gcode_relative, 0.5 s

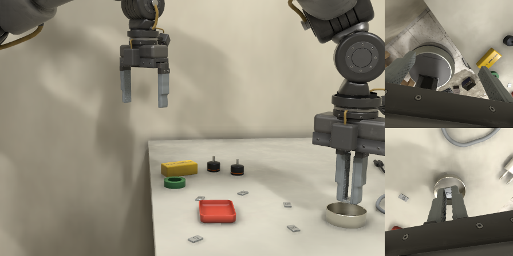R 496 -587 842, 0 0 -100, 1 -100 0, 11. L 519 -92 943, 0 0 -100, 0 -100 0, 110. Camera -164 -861 1071, 73 66 -18, 67 -74 1

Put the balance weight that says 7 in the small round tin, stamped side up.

T1 G91 G1 X0.2 Y0.0 Z-25.3 A0.0 B0.0 C0.0 S0.0
